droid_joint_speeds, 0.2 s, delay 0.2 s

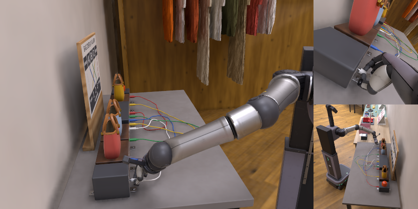R joints 92 8 -64 58 26 -55 123, 449 -579 31, 20 -38 -90, -89 -45 0, 2, tips 13 28 90, 15 47 92, 6 38 53, -8 36 46. Torso joints 765. Base. Camera 1062 -195 562, -85 -40 -35, -42 91 -4

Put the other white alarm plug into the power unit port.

[-0.07, 0.13, -0.01, -0.25, -0.01, -0.10, 0.04, 1.00, 0.000, 0.000, 0.000, 0.000, 0.000, 0.000, 0.000, 0.000, 0.000, 0.000, 0.000, 0.000, 0.000, 0.000, 0.000, 0.00]
